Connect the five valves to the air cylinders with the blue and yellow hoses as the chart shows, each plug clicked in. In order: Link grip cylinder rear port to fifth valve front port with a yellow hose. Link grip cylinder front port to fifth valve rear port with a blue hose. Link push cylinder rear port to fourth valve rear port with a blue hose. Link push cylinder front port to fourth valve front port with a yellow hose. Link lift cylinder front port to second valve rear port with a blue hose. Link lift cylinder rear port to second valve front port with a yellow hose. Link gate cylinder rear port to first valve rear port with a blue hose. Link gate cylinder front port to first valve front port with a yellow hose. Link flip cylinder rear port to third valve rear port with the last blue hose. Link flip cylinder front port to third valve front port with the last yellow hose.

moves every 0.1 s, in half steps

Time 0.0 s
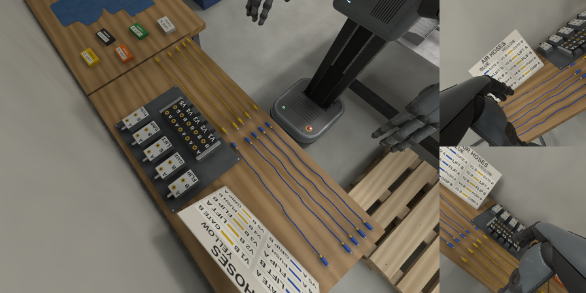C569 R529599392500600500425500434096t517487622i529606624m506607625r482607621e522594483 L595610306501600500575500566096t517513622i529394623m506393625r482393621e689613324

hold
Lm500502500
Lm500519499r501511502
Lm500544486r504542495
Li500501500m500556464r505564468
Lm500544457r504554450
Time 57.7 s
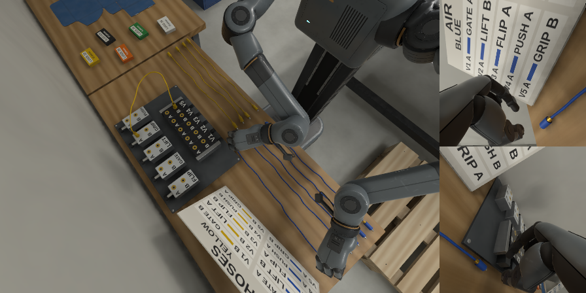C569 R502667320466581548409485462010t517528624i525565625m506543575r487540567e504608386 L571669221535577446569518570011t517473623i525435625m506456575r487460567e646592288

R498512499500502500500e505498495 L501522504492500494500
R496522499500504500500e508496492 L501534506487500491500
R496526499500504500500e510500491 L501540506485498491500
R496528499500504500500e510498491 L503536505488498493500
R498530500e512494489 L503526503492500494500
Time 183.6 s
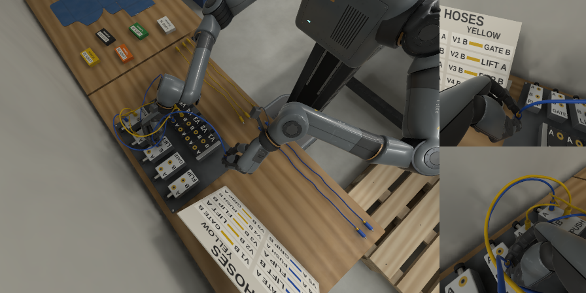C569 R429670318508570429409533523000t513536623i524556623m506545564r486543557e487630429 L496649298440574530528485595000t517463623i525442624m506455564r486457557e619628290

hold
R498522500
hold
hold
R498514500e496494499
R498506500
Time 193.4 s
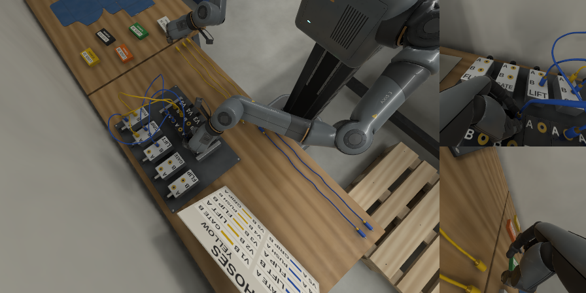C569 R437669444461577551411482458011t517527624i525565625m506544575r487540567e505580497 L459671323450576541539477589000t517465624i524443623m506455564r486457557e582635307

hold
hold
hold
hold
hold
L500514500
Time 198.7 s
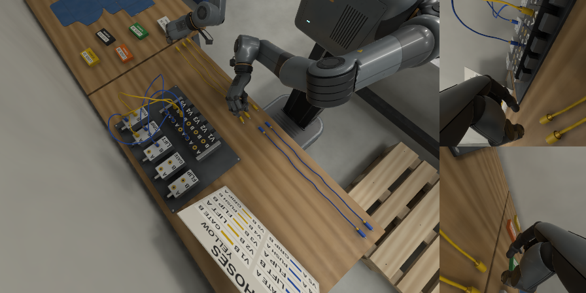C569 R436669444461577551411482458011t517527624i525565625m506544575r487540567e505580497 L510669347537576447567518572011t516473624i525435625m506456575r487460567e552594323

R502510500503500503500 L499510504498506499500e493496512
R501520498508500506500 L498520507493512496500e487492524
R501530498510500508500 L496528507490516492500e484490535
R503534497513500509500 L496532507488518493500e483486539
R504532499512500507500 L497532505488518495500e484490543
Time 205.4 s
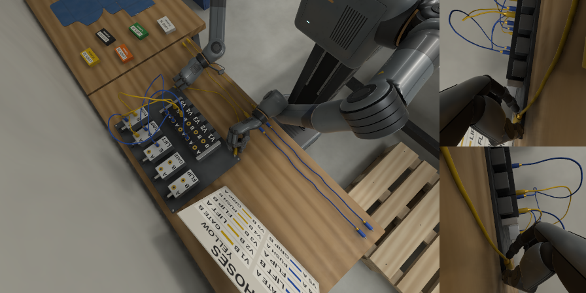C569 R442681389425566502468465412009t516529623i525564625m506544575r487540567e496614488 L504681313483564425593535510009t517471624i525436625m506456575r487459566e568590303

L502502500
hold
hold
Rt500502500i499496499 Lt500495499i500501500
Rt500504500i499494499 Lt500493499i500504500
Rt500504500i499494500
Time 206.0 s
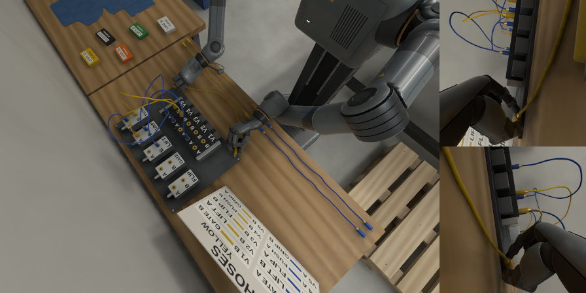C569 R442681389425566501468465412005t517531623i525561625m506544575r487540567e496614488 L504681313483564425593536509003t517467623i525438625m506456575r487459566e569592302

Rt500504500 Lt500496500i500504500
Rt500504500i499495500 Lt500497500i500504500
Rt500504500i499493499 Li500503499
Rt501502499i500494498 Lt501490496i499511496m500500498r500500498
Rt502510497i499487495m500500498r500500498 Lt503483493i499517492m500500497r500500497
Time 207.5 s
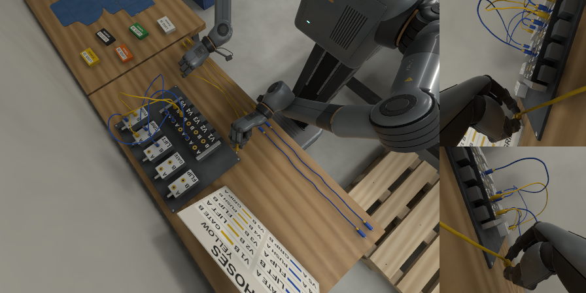C569 R452669398435576498453458422000t516535623i524557625m506544566r487540558e500600495 L506669314483575437588540524000t514463623i525442624m506456566r487458558e579587295

R507488521478520479500t504517494i499483493 L500474506530486513500
R485494512478518477500t504518494i499481492m500501498 L493476514530486511500
R464496505478518477500t503512497i499487495r500501499 L486476520528484512500
R446500499478520477500t503508498i499490497 L480478526528484513500
R433500494476520479500t504509498r500501499 L474478529528486513500t507482493m500499500
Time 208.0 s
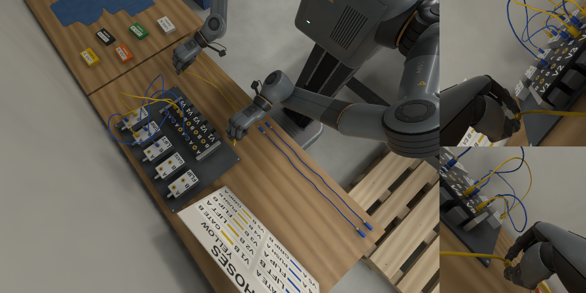C569 R444669399452587491431456442000t516534623i524557625m506545563r487542557e501595496 L503664319481588456578541547000t514463623i525442624m506456563r486458556e583587292

R425502490476518479500t504510497i499489496r500501499 L473478532530486513500e493504504
R424500486478518479500t504513496i499487494 L473478532530486513500e493506504
R434492484478520477500t504515495i499485493 L474480529530486513500e496508501
R446482481476520477500t504517494i499484493 L479484524530484513500e500512498
R464470478476518479500t504519493i499482492 L484484517531484515500e505512497
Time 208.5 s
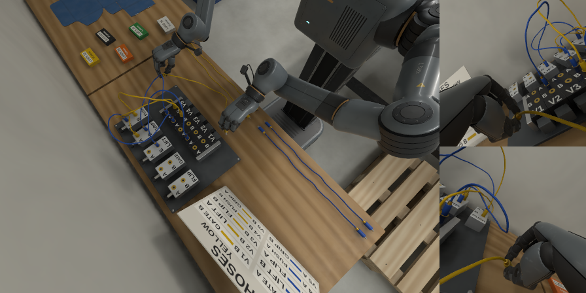C569 R427667394468592478414462465000t516535623i524557625m506545563r486543556e497601492 L496659328474594479565533568000t515463623i525442624m506455563r486458556e582590293

R481460476479518481500t504521492i498480491 L488488511531484515500e511514493
R503448472478518479500t505517494i499483493 L495488503531486515500e520510489
R519436468478518479500t505515495i499485494 L499490496531486515500
R533430467479518481500t505508498i499491497 L502494491531484515500
R541432465479518481500 L503496489530484513500
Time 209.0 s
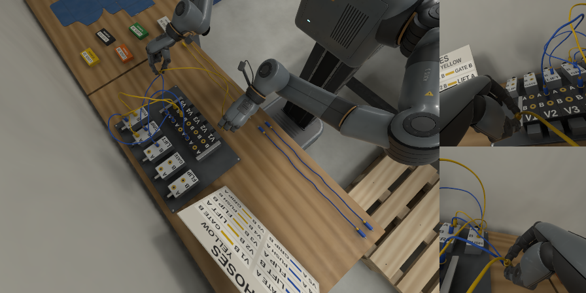C569 R431651386481591463404475487000t516535623i524557625m506545563r486543556e496596490 L494657328463593501551519584000t515463623i525442624m506455563r486458556e587593290

R542440463478518479500t504510497i499489496 L505492488530486513500
R542452463478520477500t503509497i499490496 L508490490530486513500
R542470463478520477500t503510497i499489496 L508488490528486513500e534506487
R540482461478518477500t502509497i499490496 L510486489528486513500e532502488
R538496462478518477500t503511497i499489496e485520483 L510486491528486512500
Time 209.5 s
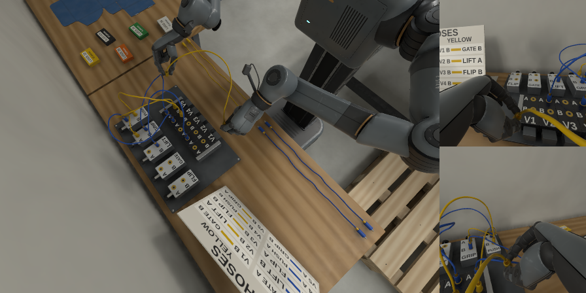C569 R443642375492585447400496507000t516534623i524557625m506545563r486543556e494596488 L496653326450585519537501593000t515463623i525442624m506455563r486458556e597596286

R536506462478518479500t502509497i499490496 L510484491526488512500t508482493
R534512464479516481500 L510486491523488511500
R531510469481514482500 L511486493521490509500
R525508475484512485500 L507488496516492506500
R518506481489510490500 L505492497512494505500
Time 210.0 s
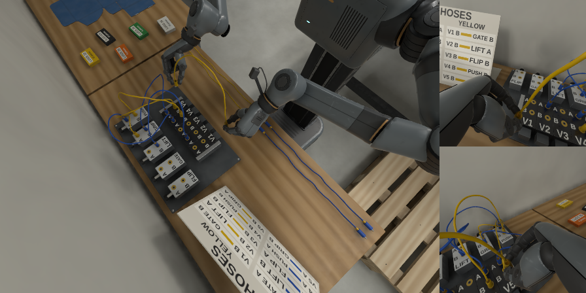C569 R451644366497575434403514520000t516534623i524557625m506545563r486543556e491604483 L498649325441575529529486595000t518463623i525441624m506455563r486458556e605597284

R510504489495506495500
hold
hold
hold
Lt504482493
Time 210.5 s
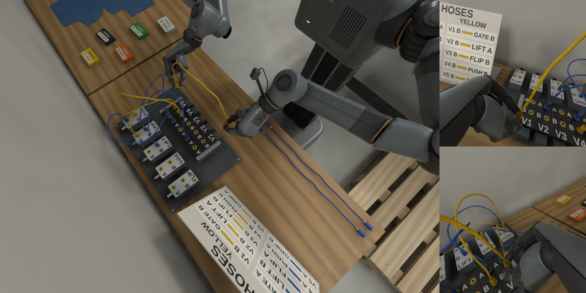C569 R452644365497574433404516521000t516534623i524557625m506545563r486543556e490606482 L498649325440574530529485595000t518463623i525441624m506455563r486458556e606597284

hold
hold
hold
hold
hold
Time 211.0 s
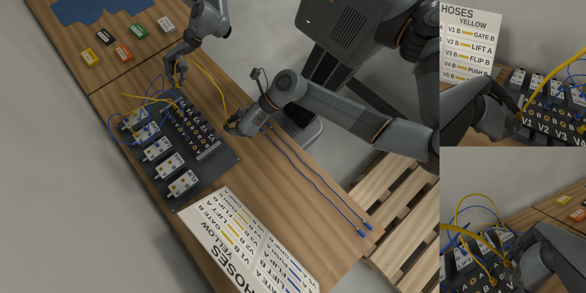C569 R452644365497574433404516521000t516534623i524557625m506545563r486543556e490606482 L498649325440574530529485595000t517463623i525441624m506455563r486458556e606597284

hold
hold
hold
R487484489500502498500 L499500482
R473466476498504499500 L498500461
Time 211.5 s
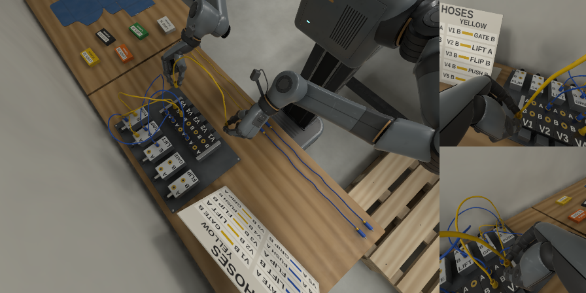C569 R450642364497574433404516522000t516534623i524557625m506545563r486543556e490606481 L498649323440575530529485595000t517463623i525441624m506455563r486458556e607597284

R461452460497506497500 L497500441e528486495
R452450448497510497500 L498500426
R442466434497516495500t503511497 L498500418
R438492425496520493500 L500502411
R436510419494520493500t504513496i499488495e476528397 L500502409e531484500
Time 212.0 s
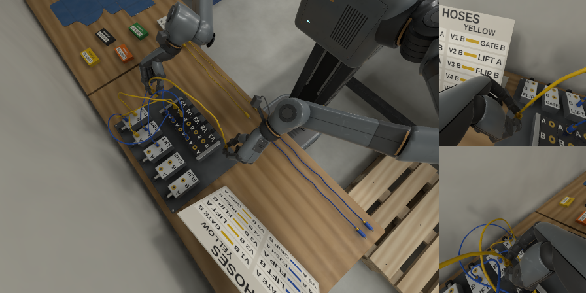C569 R435634348493572431408522533000t516534623i524557625m506545563r486543556e482611462 L497650302440574530529484595000t517463623i525441624m506455563r486458556e616594283

R440524418495516495500t504515495i499486494e483520399 L499502416e521484501
R453544421498512499500t502516495i498483493e493524409 L497500441
R469566427498506500500t502518494i498481492e502530419 L498498468
R481580435t503520493i498479491e509532430 L501500487
R485582440 L501500496
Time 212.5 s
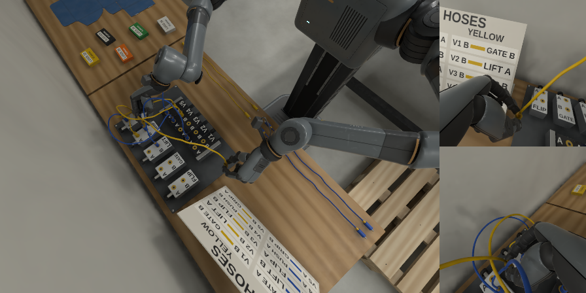C569 R425649327489571431411525539000t513536623i524556625m506545563r486543556e481618439 L497650291440574530529484594000t517463623i525441624m506455563r486458556e619592283

R489574449
R493564456
R494548468
R497534478
R499516490
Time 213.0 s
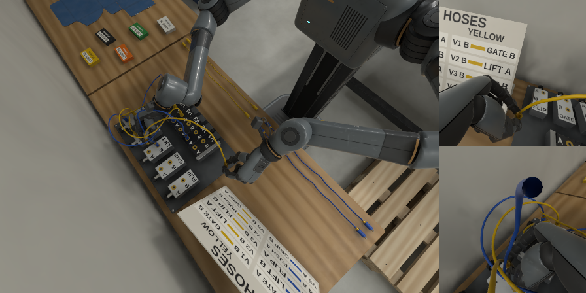C569 R423662318489571430411525539000t513536623i524556625m506545563r486543556e485624426 L497650291440574530529484595000t517463623i525441624m506455563r486458556e619592283

R501506498t506514496i499485494
R500502502500502500500t505509498i499490496
R500502500
hold
hold
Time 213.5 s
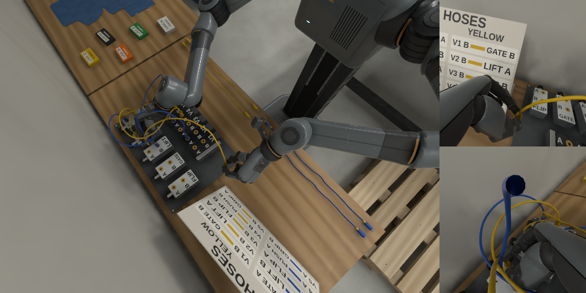C569 R423662318488571430411525540000t514534623i524556625m506545563r486543556e485624426 L497650291440574530529484595000t517463623i525441624m506455563r486458556e619592283

R500500500
hold
hold
R495504489499500494500
R491508480498500490500
R492508475497500488500
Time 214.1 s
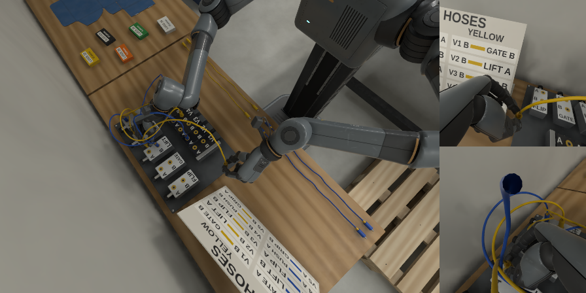C569 R422663315492570429413529539000t514534623i524556625m506545563r486543556e486624423 L497650291440574530529484595000t517463623i525441624m506455563r486458556e619592283

R492508477497500488500
R494508483498500492500
R496510491499500496500
R499512496
R500512498
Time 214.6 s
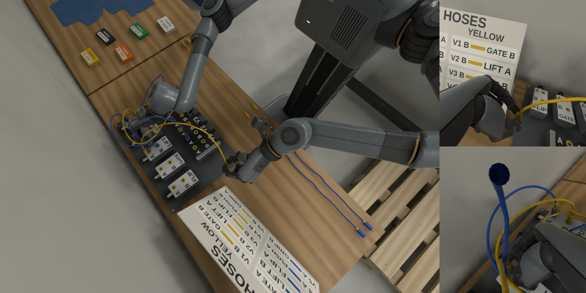C569 R421666312496570428414534538000t514534623i524556625m506545563r486543556e487623417 L497650291440574530529484595000t517463623i525441624m506455563r486458556e619592283

R502512500
R502510500
R500510500 Lt503482493
R500512500t503512497i499488496
R502512500t503514496i499486495
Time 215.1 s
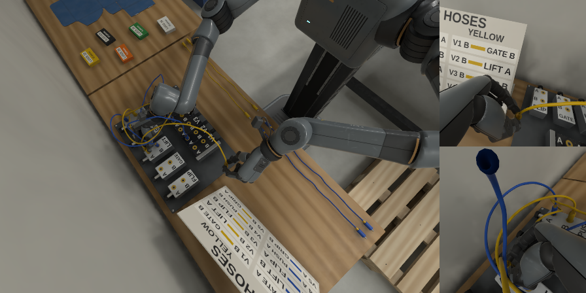C569 R421667312496569428414534538000t515535623i524555625m506545563r486543556e488624417 L497650291440574530529484595000t515463623i525442624m506455563r486458556e619592283

R502514500t504516495i499484494e498496499
Rt504519494i498482492e498496499
Rt505521493i499480491
R502512500501500498500t505523492i498480490
hold
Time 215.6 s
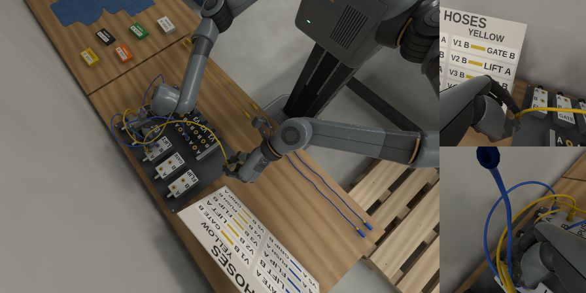C569 R421668312496569428414535538000t512535623i524553624m506545563r486543556e487623417 L497650291440574530529484595000t515463623i525442624m506455563r486458556e619592283

R500510498i498480490 Lt506483493
hold
hold
hold
R498512499
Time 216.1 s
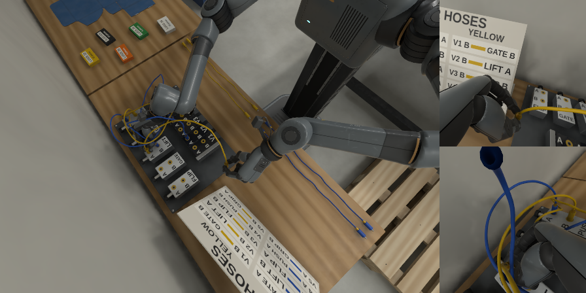C569 R421668312496569428414535538000t511534623i524553624m506545563r486543556e488623417 L497650291440574530529484595000t516463622i525442624m506455563r486458556e619592283

R496516499
R496520499
R496522501
R494526501
R494528501
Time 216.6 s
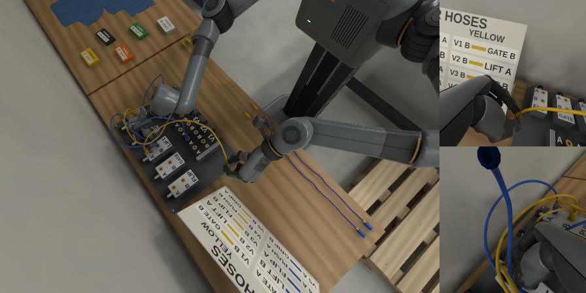C569 R421668312496569428414535538000t512533624i524552624m506545563r486543556e488623416 L498649291440574530529485595000t516463622i525442624m506455563r486458556e619592283

R496530501
R496532501
R494534501
R494534501
R496534501 Lt507483493
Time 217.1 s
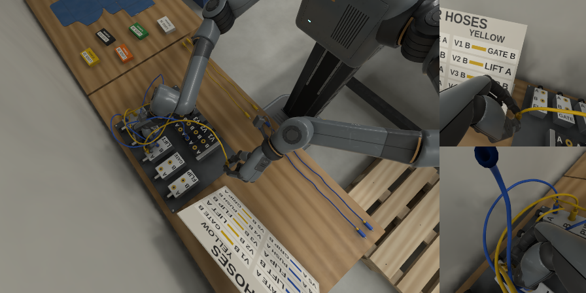C569 R421669312496569427414535538000t512532624i524551624m506545563r486543556e488624416 L498649291440574530529485595000t516463622i525442624m506455563r486458556e619592283

hold
hold
hold
hold
hold
hold
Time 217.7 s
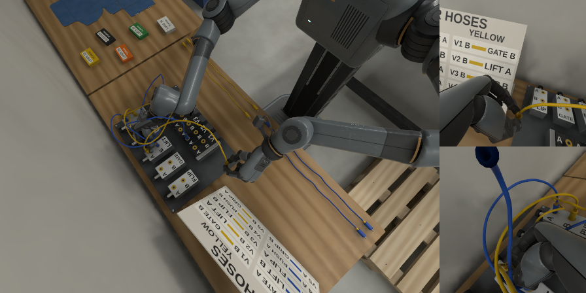C569 R421669312496569427414535538000t512532624i524551624m506545563r486543556e488624416 L498649291440574530529485595000t517463622i525442624m506455563r486458556e619592283

R495534503
R493534504
hold
hold
hold
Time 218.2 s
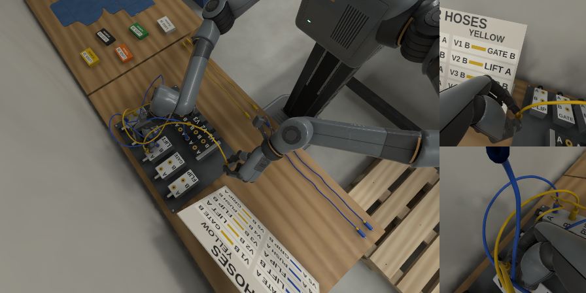C569 R420670312496569427414535538000t512532624i524551624m506545563r486543556e488624416 L498649291440574530529485595000t517463622i525442624m506455563r486458556e619592283

hold
hold
R496516501
R496508501
R496502501
R496496501i499482491
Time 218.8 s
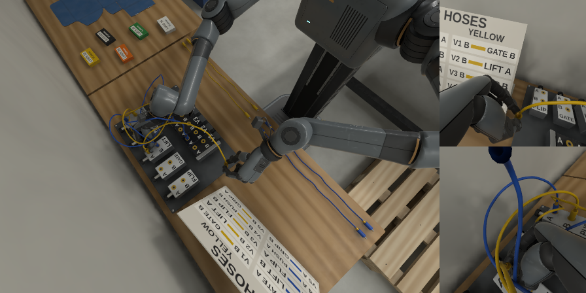C569 R420669312497569428415535538000t511532624i524551624m506545563r486543556e488624416 L497650291440574530529484595000t517463622i525442624m506455563r486458556e619592283

Rt507519494i499489495m500499503r500499503 Lt504483494i498519491
Rt506505498i500503499m500498507r500499505
Rt506496500i501512501m500499507r500497507
Rt506495500i501513501m500500506r500498507
Rt506495500i501512501m500501506r500500506
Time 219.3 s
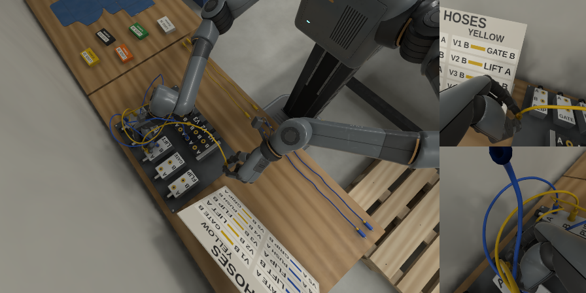C569 R420669312496570428415535538009t515528624i525563625m506544571r487540564e488623416 L497650291440574530529484595000t516464623i524442624m506455563r486458556e619592283

Rt505497500i500505501r500500504
Ri500501500m500500503
R500496502t503500500 L500500502
R503488512 L499500504
R504478526 L496498509
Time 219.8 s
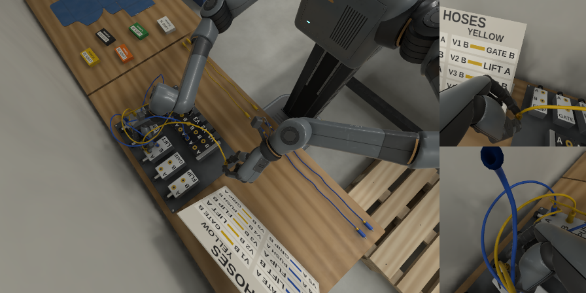C569 R420668314496570428415535539012t519526624i525565625m506544575r487540567e487623418 L497650291440574530529484595000t516464623i524442624m506455563r486458556e619592283

R505464538t500501499 L495498512
R508450548 L495498512t505481493
R509432553t498501500e478480567 L495498512500502500500
R511422559e479474571 L495498514502502500500
R514418563500498500500t498501501e481470573 L495498514
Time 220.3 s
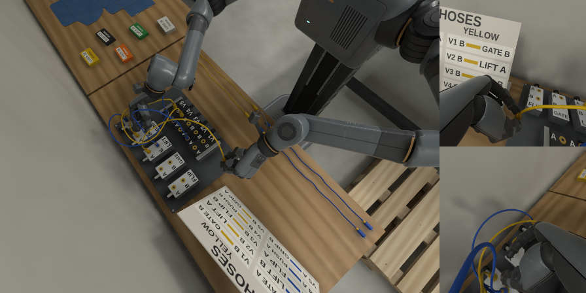C569 R423651327496570428414534539011t518527623i525565625m506544575r487540567e482620434 L495649295441574532529483594000t516464623i524442624m506455563r486458556e617592283

R515418566e486466576 L493498514
R515424575498494500500 L492498517500502500500
R517436582494488501500 L491498521
R519460592490480502500 L488498528502502501500
R521482600486472503500 L484496535502504501500
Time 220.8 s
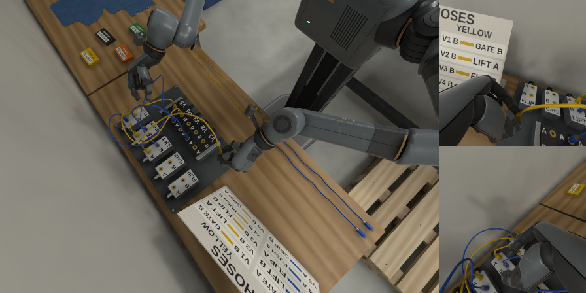C569 R428636349502566425410534528010t517528624i525565625m506544575r487540567e482613459 L492649300441573533531483593000t516464623i524442624m506455563r486458556e614593283

R524498603485468506500 L482498535502504500500
R526508601485466508500e553446627 L480498536502504500500
R527520598485464506500 L480498534504504501500
R526526593485464506500 L478498535504506501500e474498504
R524526579485470506500 L480498534504506501500
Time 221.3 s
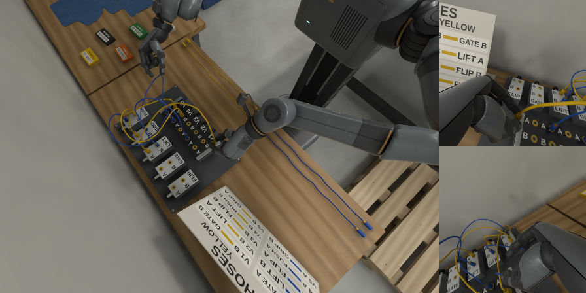C569 R435639375522556420405530495010t517528624i525565625m506544575r487540567e495598490 L487648310443572538536480591000t516464623i524442624m506455563r486458556e607594284

R523524564488476503500 L482496534504504499500
R519524559490478502500 L481498532504504499500
R516522554491480504500e521452511 L477506531502504500500
R514522548493484504500e517476510 L473520534502504501500
R517522543494486501500e516496513 L470528536502504501500
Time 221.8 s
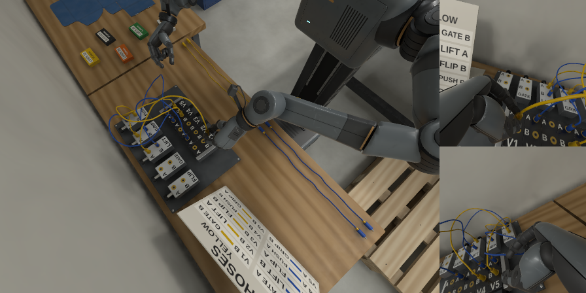C569 R440645389533550420406525476010t517528624i525565625m506544575r487540567e503583496 L481651319444571542539477589000t516464623i524442624m506455563r486458556e600596285

R515516535494486501500e514510515 L470536535
R513510528494488501500e512520515 L467546531
R510506522496490501500e510524514 L469550524
R508506516498494500500e509520512 L476542519
R504504509498496500500 L485526512
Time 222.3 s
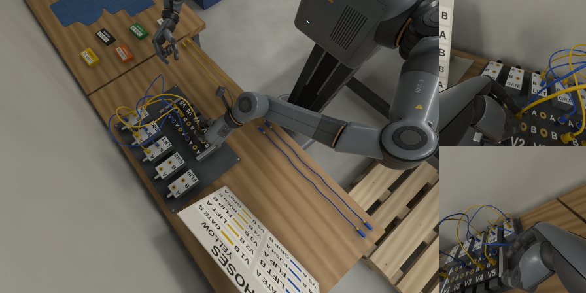C569 R443648395539547421408523468010t517528624i525565625m506544575r487540567e506587499 L473662326445571543540477589000t516464623i524442624m506455563r486458556e590605289

hold
hold
hold
hold
hold
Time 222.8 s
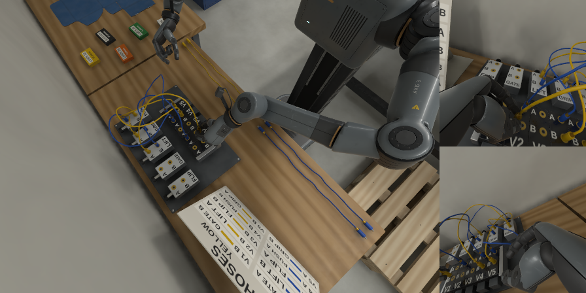C569 R443648395540547421408523467010t517528624i525565625m506544575r487540567e507589500 L473662326444571543540477589000t516464623i524442624m506455563r486458556e589606290

L500500500
hold
hold
hold
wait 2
L487508507503500497500
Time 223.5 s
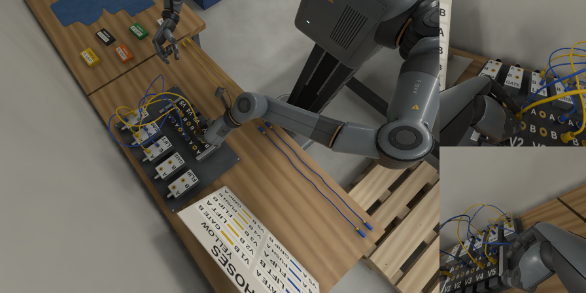C569 R443648395540547421408523467010t517528624i525565625m506544575r487540567e507589500 L472663326444571543540477589000t516464623i524442624m506455563r486458556e589606290

L477514514505500495500
L475516515505500495500
L482514509503500495500
L491514504
R502498501 L499514502502500500500
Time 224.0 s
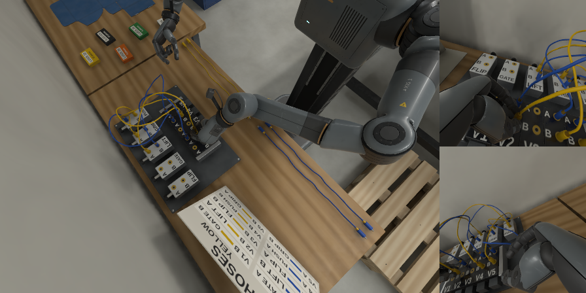C569 R443648395540547421408523467010t517528624i525565625m506544575r487540567e507589500 L467667329448572545539473588000t516464623i524442624m506455563r486458556e583608293

L500512500
R500500500 L500510500
L500510500
L500510500e498496500
L502512500e498496500
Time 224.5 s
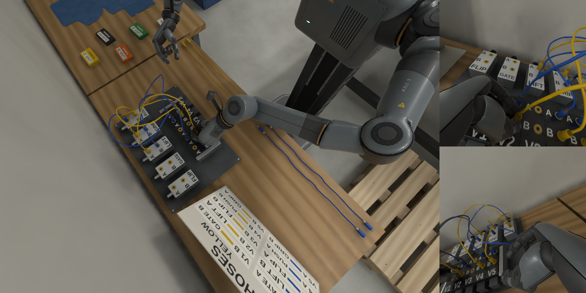C569 R443648395540547421408523467010t517528624i525565625m506544575r487540567e507589500 L467669329447571546539473588000t516464623i524442624m506455563r486458556e583609294

L502514500e497506503
hold
hold
L500510500500500498500
hold
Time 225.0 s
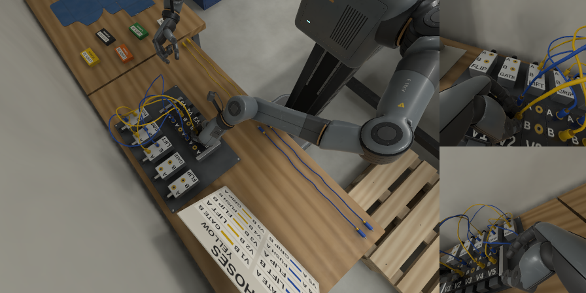C569 R443648395540547421408522467010t517528624i525565625m506544575r487540567e507589500 L468669329447572545539473588000t517464623i524442624m506455563r486458556e583609294

hold
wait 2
L500512502
L500514502
L500518500
L500520500
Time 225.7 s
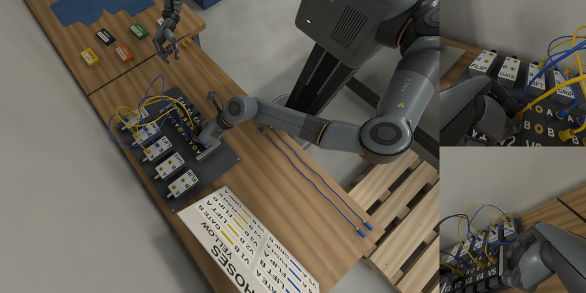C569 R443647396540547421408522467010t517528624i525565625m506544575r487540567e507589500 L467670329447571545539473588000t517464623i524443624m506455563r486458556e583609294

L500522500
L500524500
L500526500
L502528500
L502528501t501480493i498517493
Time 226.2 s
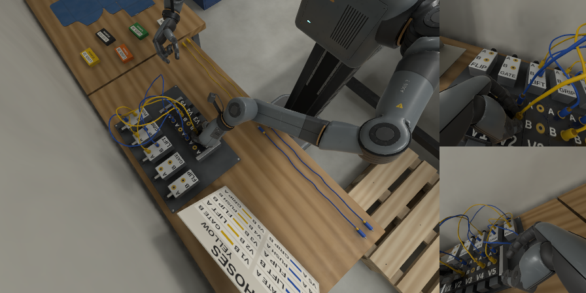C569 R443647396540547421408522467010t517528624i525565625m506544575r487540567e507589500 L468671328446571545539473588000t518465623i524443623m506455563r486458556e583610294

L500522502
hold
hold
L500522502
hold
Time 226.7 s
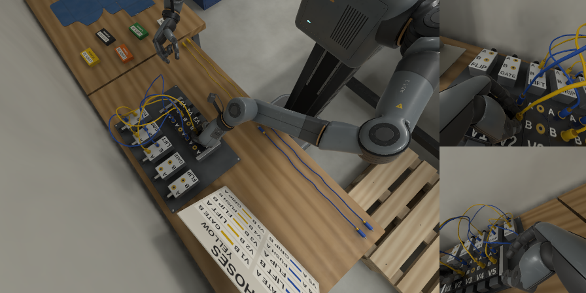C569 R443647396540547421408522467010t517528624i525565625m506544575r487540567e507589500 L467671328446571545539473588000t516465623i524444623m506455563r486458556e583611294

Lt505480492
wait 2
L500512502
L500504502
L500498502
L500494502t504485495i499512495
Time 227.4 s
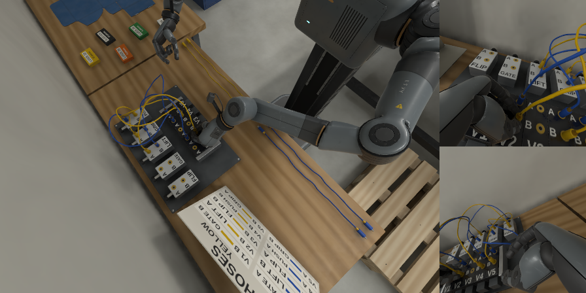C569 R443648395540547421408523467010t517528624i525565625m506544575r487540567e507589500 L467671328447572545538473588000t515464623i524443624m506455563r486458556e583610294

L500494502t502495499i500504499
L500494502t501501500i500500499
Lt501502500i500499500
Lt501502500i500499500
Lt500503500i500499500
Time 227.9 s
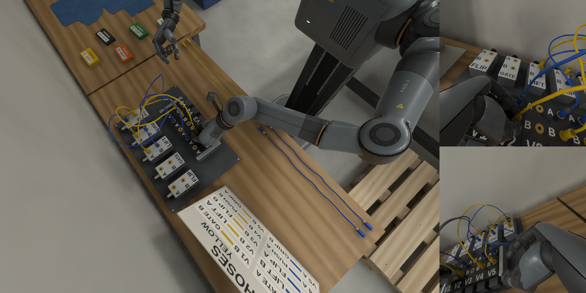C569 R443648395540547421408523467010t517528624i525565625m506544575r487540567e507588500 L467670329447572545539473588003t516467623i525440624m506455563r486458556e583610294

Lt500504500i500497500
Li500497499
hold
Lt501502500i500498500m500501505r500501504
R501500498 L502500500i500498501m500502507r500501505
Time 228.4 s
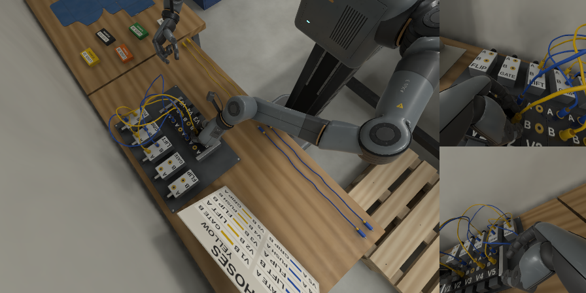C569 R443648395540547421408523467010t517528624i525565625m506544575r487540567e507589500 L467670329447572545539473588008t516471623i525437624m506456566r487458558e583610294

R509500487505500503500 L509492494m500502507r500501505
R519502477510498506500 L517482487i500499501m500500506r500501506e515484488
R521502470510498508500 L522476482t500501501i500499501m500499505r500501505e521478484
R521502470510500508500 L522474482r500501504e523476484
R520504474510500508500 L521474484r500500502
